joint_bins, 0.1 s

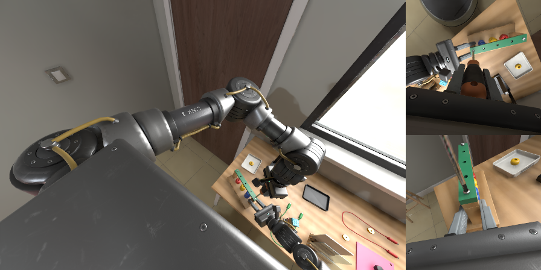R joints 15 32 -68 83 -5 3 -154, 414 -72 73, 43 77 -47, 87 -49 0, 24. L joints 85 -12 -109 87 -72 -5 133, 414 -71 264, 0 0 -100, 83 55 0, 33. Torso joints 940. Base. Camera 111 44 870, 50 36 -78, 59 -81 0

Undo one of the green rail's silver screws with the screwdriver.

128 128 128 128 128 128 128 41 129 128 129 129 128 130 125 0 128 128 128 128
